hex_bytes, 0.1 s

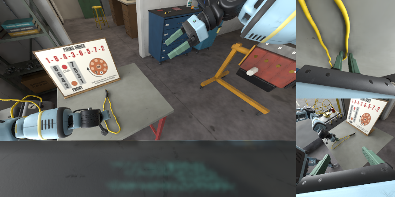R 88 186 404, -77 64 0, 1 0 100, 100. L -282 560 289, -18 86 47, -93 1 -37, 17. Base. Head 0 52. Camera 1418, 0 79 62, 100 0 0

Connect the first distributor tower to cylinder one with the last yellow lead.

800800800800800800168800800800800800800BE4800800800800800
